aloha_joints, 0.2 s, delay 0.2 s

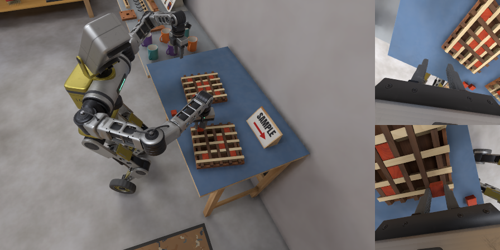R joints 98 17 -95 78 -82 88 -47, 497 -47 80, 0 0 -100, -96 -30 0, 30. L joints 96 81 -66 121 -73 115 90, 313 350 192, 0 0 -100, 72 -69 0, 44. Torso joints 344. Base. Camera 499 -661 983, -6 56 -83, 99 16 3
[1.679, 1.420, -1.149, 2.104, -1.268, 2.010, 1.564, 0.40, 1.703, 0.291, -1.664, 1.356, -1.435, 1.542, -0.815, 0.27, 0.344, 0.000, 0.000, 0.000]

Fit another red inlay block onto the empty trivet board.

[1.679, 1.420, -1.149, 2.104, -1.268, 2.010, 1.564, 0.40, 1.688, 0.297, -1.673, 1.335, -1.449, 1.530, -0.826, 0.18, 0.344, 0.000, 0.000, 0.000]
